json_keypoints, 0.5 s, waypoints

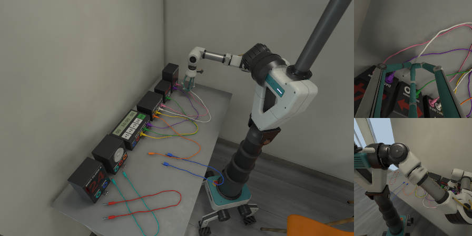R 196 -645 85, 6 -5 -100, 51 86 -1, 0, tips 0 -11 198, 1 1 199, -6 3 198. Base. Camera 576 498 1029, -18 -66 -73, -98 22 4
{"arm": {"points": [189.4, -639.5, 204.4, 191.1, -653.7, 84.8, 201.2, -636.4, 84.6], "thumb": [0.0, -10.9, 198.4], "index": [1.1, 1.3, 198.9], "middle": [-5.7, 2.7, 197.5]}, "base": [0.0, 0.0, 0.000]}

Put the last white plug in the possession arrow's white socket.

{"arm": {"points": [271.9, -621.0, 171.1, 268.5, -647.5, 51.7, 291.3, -605.4, 51.3], "thumb": [0.0, 10.5, 189.7], "index": [-25.4, -14.5, 183.6], "middle": [17.8, -10.3, 185.7]}, "base": [0.1, 0.1, 0.000]}
